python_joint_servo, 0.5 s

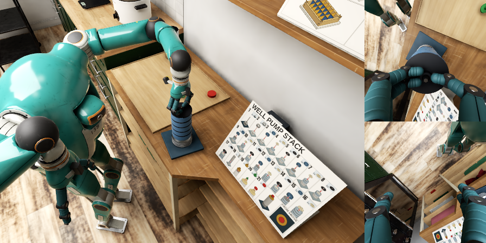R joints -14 105 61 126 -57 108 138, 254 -360 1135, 0 -1 -100, 0 100 -1, 126, tips 0 -75 146, 12 74 147, -12 74 147. L joints 100 45 -68 92 -83 95 123, 478 69 1021, 0 -1 -100, 59 81 -1, 14, tips 0 19 129, 12 -11 130, -12 -13 130. Torso joints 469. Base. Camera 558 -613 1730, -7 66 -75, 99 10 -1
right.servo_j([-0.242, 1.824, 1.060, 2.198, -0.990, 1.883, 2.413])
right.gripper.move(0.126)
right.move_thumb(0.000, -0.075, 0.146)
right.move_index(0.012, 0.074, 0.147)
right.move_middle(-0.012, 0.074, 0.147)
left.servo_j([1.752, 0.787, -1.189, 1.611, -1.451, 1.664, 2.154])
left.gripper.move(0.014)
left.move_thumb(0.000, 0.019, 0.129)
left.move_index(0.012, -0.011, 0.130)
left.move_middle(-0.012, -0.013, 0.130)
torso.move(0.469)
base.move(0.000, 0.000, 0.000)

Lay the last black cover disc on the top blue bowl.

left.gripper.move(0.021)
left.move_thumb(0.000, 0.023, 0.129)
left.move_index(0.012, -0.015, 0.130)
left.move_middle(-0.012, -0.017, 0.131)
